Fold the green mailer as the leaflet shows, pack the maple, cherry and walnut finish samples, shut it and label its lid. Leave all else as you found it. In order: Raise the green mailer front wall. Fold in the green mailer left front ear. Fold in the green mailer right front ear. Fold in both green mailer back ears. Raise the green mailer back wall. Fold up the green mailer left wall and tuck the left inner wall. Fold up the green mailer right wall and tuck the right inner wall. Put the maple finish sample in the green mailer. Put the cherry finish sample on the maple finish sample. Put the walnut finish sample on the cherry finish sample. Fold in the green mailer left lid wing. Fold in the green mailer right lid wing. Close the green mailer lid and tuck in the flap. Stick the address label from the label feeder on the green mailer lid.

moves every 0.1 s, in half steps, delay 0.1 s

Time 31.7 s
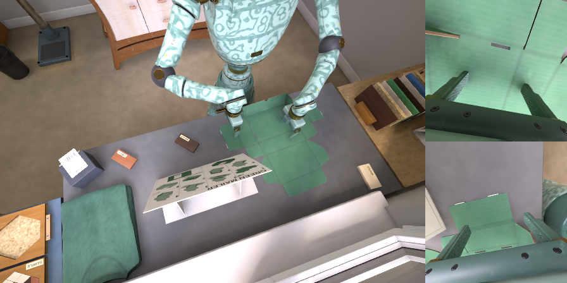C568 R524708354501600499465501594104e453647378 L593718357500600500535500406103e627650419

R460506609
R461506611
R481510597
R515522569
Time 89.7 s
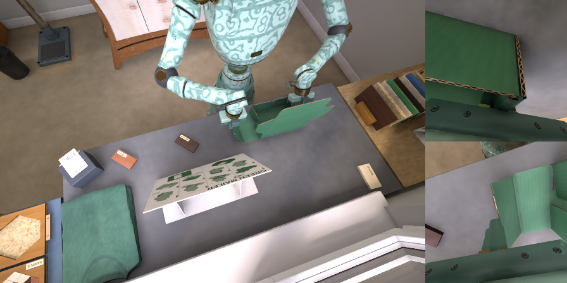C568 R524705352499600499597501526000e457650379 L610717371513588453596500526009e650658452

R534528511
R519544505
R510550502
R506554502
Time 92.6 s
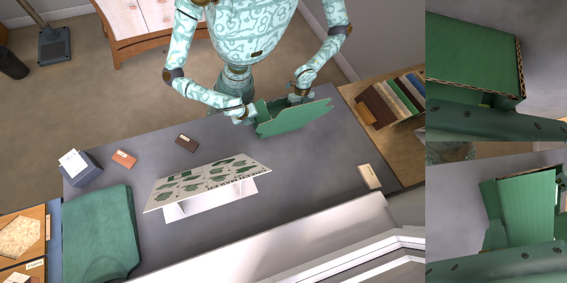C568 R551705359554583515580444522000e460661389 L610717371513588453597500526009e650658452

R459520489503500486500
R446524484504500482500
R440524482504500482510
R437514481505500481506
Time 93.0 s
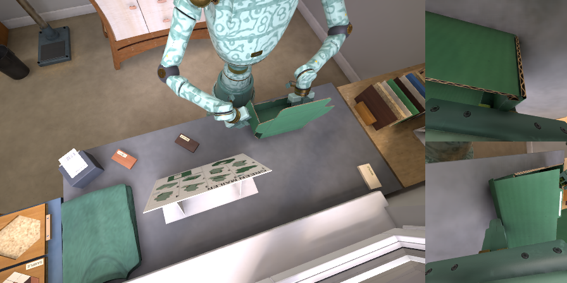C568 R545708358560579516576438521000e454660393 L610717371513588453597500526009e650658452

R440498484505502481511
R465482491504502482500
R498472499504500484540
R531482507503498491534e515512501
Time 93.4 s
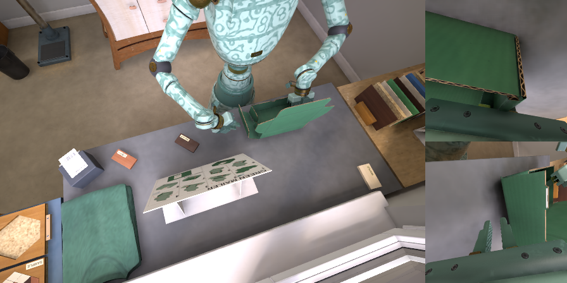C568 R532708354572567519565426517017e446658398 L610717371513587453597500526009e650658452

R552494511501500498503e530520498
R557496513500500500500
R553494513500500500494
R546490513500500506500
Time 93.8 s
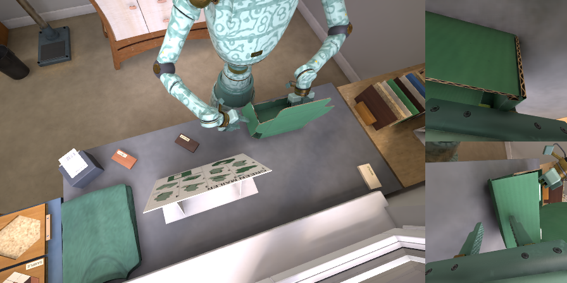C568 R541705356574564520562423517050e451661397 L610717371512588453597500526009e650658452

R543486512498500512500
R541490511496500518500
R540494513495498526500
R536498511492498533500
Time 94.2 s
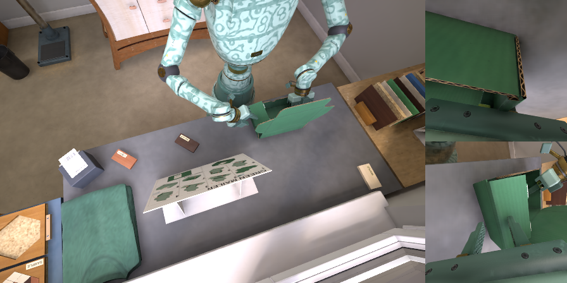C568 R550702359569570518567428518044e456661394 L610717371513588453597500526009e650658452

R533504508490500539497
R525510507488500549500
R516516504486500555500e575490453
R507524498485502548500
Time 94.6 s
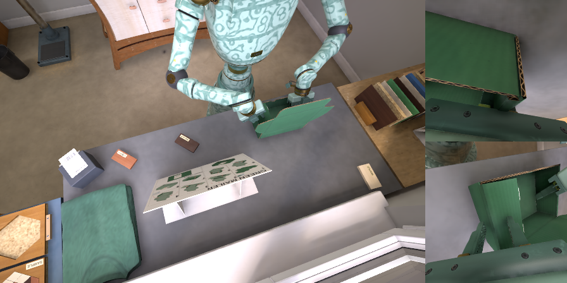C568 R557703361545588513585453523041e467659384 L610717371512588453597500526009e650658452

R500534496480502535500
R494540493466502524500
R493538489449504515500
R494528483442506508500
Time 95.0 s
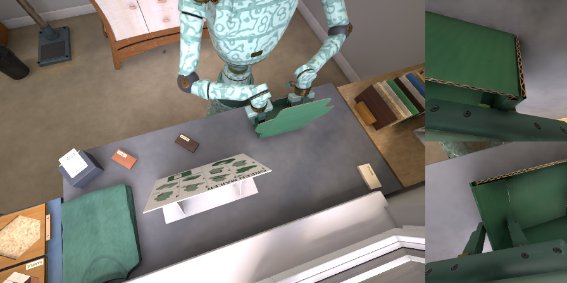C568 R558709360519598494595483527042e477660381 L610717371512588453597500526009e650658452

R494520476443506504494
R495514479456504503500
R494514483471504502500
R493520489487502501500
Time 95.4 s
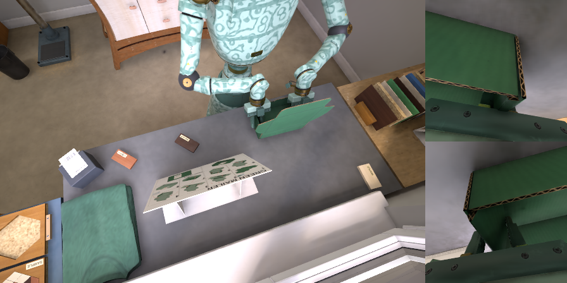C568 R557714357515589456596497527036e477665387 L610717371512587453597500526009e650658452

R492522493
R493518495
R493518495499500502497
R493516495499500502497
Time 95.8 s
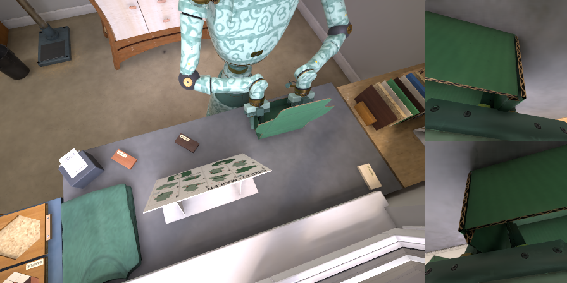C568 R557715356514586451596499526036e477665388 L610717371512587453597500526009e650658452

hold
hold
hold
R491514495496500500467
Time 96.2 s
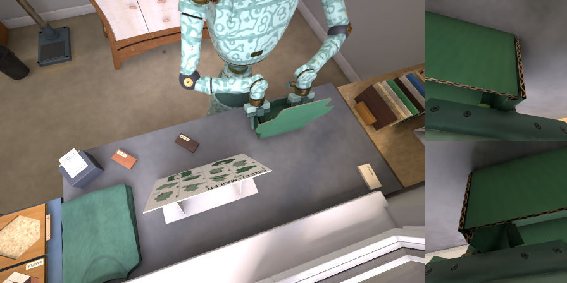C568 R557715356514586452596499526033e477665388 L610717371512587453597500526009e650658452

R491512495
R495508496
R498508495
hold
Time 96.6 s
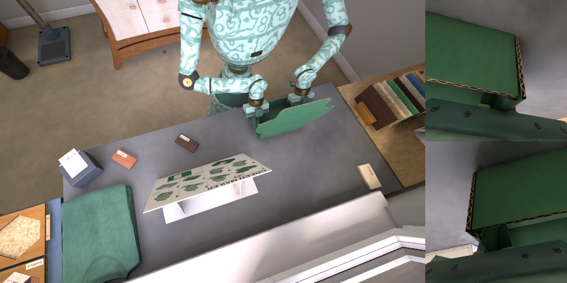C568 R556716356513586451597500526008e476665388 L610717371513587453597500526009e650658452

hold
hold
hold
R500512496498500499509
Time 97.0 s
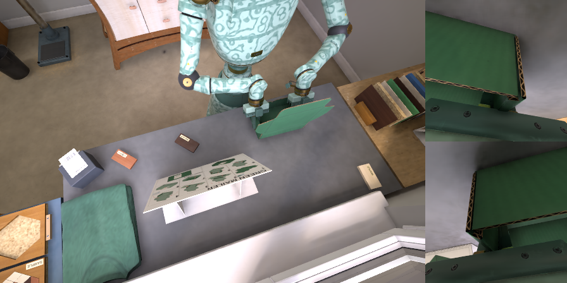C568 R556716356513586451596500526008e476665388 L610717371512587453597500526009e650658452

R503518497
R501522496498500499509
R501524498
hold
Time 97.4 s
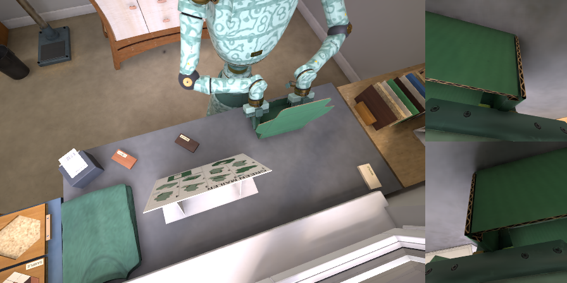C568 R556716356513586451596500526010e477665388 L610717371513587453596500526009e650658452

R501522496499500497510
R501522496496500499504
R500518496496500500497
hold
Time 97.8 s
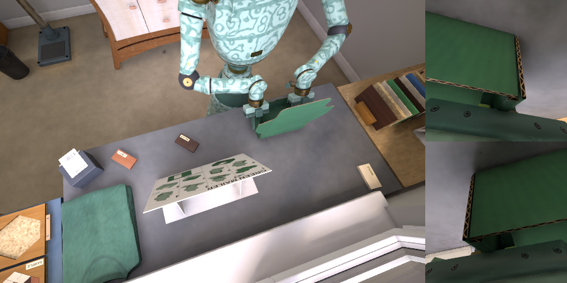C568 R556717356514586452596500526014e477666388 L610717371513587453596500526009e650658452

hold
R500518496496502499497
hold
hold
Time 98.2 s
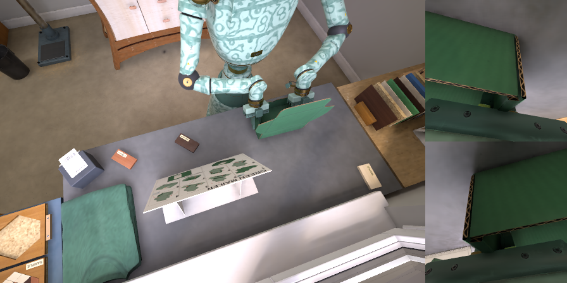C568 R556717356514587452596499526014e477665388 L610717371513587453596500526009e650658452

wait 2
R500522496
R500524496
R500526496
R500526496
hold
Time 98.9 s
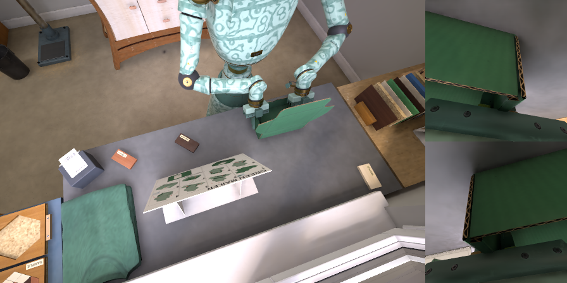C568 R556717356514587453596499526014e476665388 L610717371513587453596500526009e650658452

hold
R500518494493500502486e501500498 L503506492
R501510492 L503500486
R501504485 L495500473492498499500
